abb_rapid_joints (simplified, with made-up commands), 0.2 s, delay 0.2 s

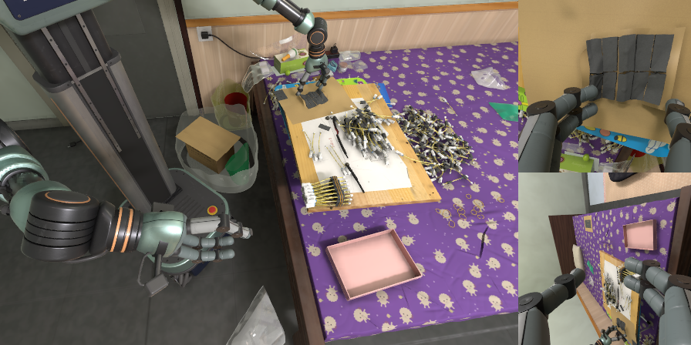R joints -1 7 110 48 -63 135, 548 -121 965, 61 61 -50, -36 -34 -87, 44, tips 0 -31 145, 12 31 146, -12 30 146. L joints -7 47 50 53 -49 28, 295 671 693, 9 14 -99, -51 -84 -17, 79, tips 0 80 143, 12 -16 147, -12 -15 147. Torso joints 779. Camera 683 -233 1390, -35 47 -81, 79 61 1
T_ROB_R: MoveAbsJ [-1.0,6.6,109.7,48.0,-63.5,135.0], v10, fine, tool0;
T_ROB_R: g_MoveTo 44.4;
T_ROB_R: Set_thumb [0.0,-31.1,145.3];
T_ROB_R: Set_index [11.5,30.7,146.3];
T_ROB_R: Set_middle [-11.5,30.1,146.4];
T_ROB_L: MoveAbsJ [-7.2,46.8,49.9,53.4,-48.8,28.0], v10, fine, tool0;
T_ROB_L: g_MoveTo 78.8;
T_ROB_L: Set_thumb [0.0,80.2,143.0];
T_ROB_L: Set_index [11.5,-16.0,146.6];
T_ROB_L: Set_middle [-11.5,-15.4,147.4];
Set_torso [778.7];

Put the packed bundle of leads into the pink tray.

T_ROB_R: MoveAbsJ [-0.9,6.5,109.7,47.9,-63.5,135.0], v10, fine, tool0;
T_ROB_R: g_MoveTo 44.7;
T_ROB_R: Set_thumb [0.0,-31.2,145.2];
T_ROB_R: Set_index [11.5,31.6,146.0];
T_ROB_R: Set_middle [-11.5,31.2,146.2];
T_ROB_L: MoveAbsJ [-8.4,46.3,50.2,53.3,-47.8,28.4], v30, fine, tool0;
T_ROB_L: g_MoveTo 76.0;
T_ROB_L: Set_thumb [0.0,78.5,144.7];
T_ROB_L: Set_index [11.5,-16.1,146.0];
T_ROB_L: Set_middle [-11.5,-15.3,147.4];
